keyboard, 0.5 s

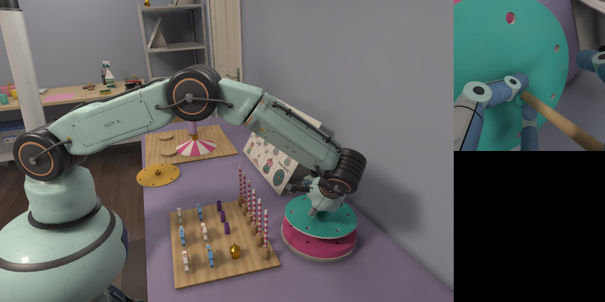R 229 508 689, 0 79 61, 64 -47 61, 50, tips 0 -10 147, 52 30 147, -25 15 149. Base. Camera 616, -2 42 91, 100 5 0

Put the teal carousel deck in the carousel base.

> f34 x16 thumb 0 5 -2
